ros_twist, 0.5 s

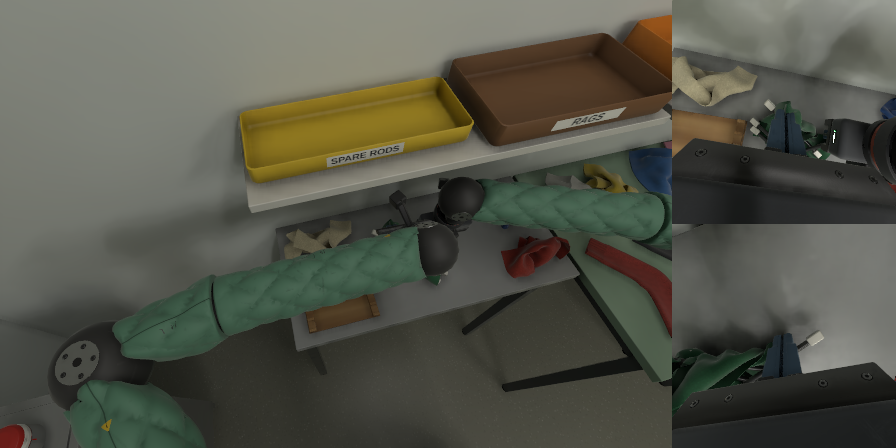R 758 -99 25, 13 0 -99, 0 -100 0, 2. L 753 22 123, 65 0 -76, 0 -100 0, 2. Base. Camera 417 211 748, 52 -9 -85, -21 -98 -3

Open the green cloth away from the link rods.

right_twist: {linear: {x: 0.036, y: -0.041, z: 0.032}, angular: {x: 0.00, y: -0.39, z: 0.00}}
right_gripper: {position: 0.000}
left_twist: {linear: {x: 0.025, y: 0.001, z: -0.031}, angular: {x: 0.00, y: 0.00, z: 0.00}}
left_gripper: {position: 0.000}
cmd_vel: {linear: {x: 0.000, y: 0.000}, angular: {z: 0.000}}
